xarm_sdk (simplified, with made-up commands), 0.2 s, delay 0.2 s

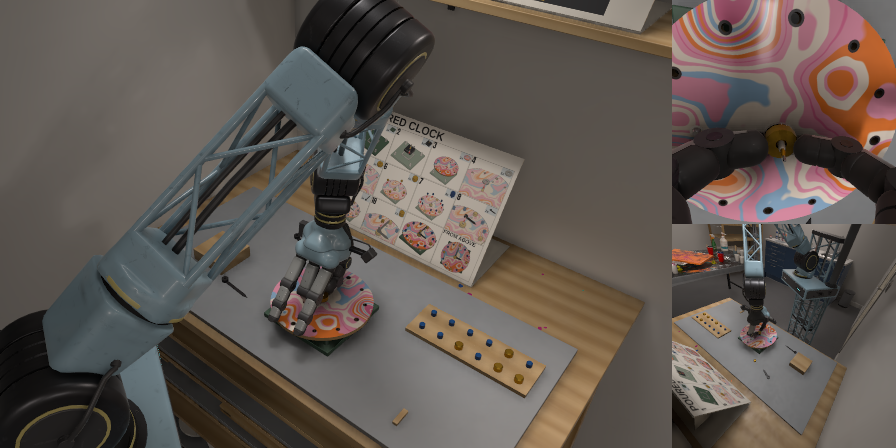R 509 327 922, -11 -7 -99, -83 -55 13, 18, tips 0 -24 158, 30 118 163, 0 17 159, -30 117 164. Camera 164 -516 1778, 32 74 -59, 92 -39 2
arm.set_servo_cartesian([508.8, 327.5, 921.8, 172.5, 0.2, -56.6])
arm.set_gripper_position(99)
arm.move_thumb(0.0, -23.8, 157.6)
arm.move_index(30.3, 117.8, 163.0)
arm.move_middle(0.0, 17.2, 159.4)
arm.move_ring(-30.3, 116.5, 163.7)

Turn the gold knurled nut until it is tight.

arm.set_servo_cartesian([509.5, 328.3, 921.1, 172.5, 0.1, -108.6])
arm.set_gripper_position(18)
arm.move_thumb(0.0, -21.6, 156.4)
arm.move_index(30.3, 115.7, 165.0)
arm.move_middle(0.0, 12.4, 157.6)
arm.move_ring(-30.3, 113.0, 166.0)
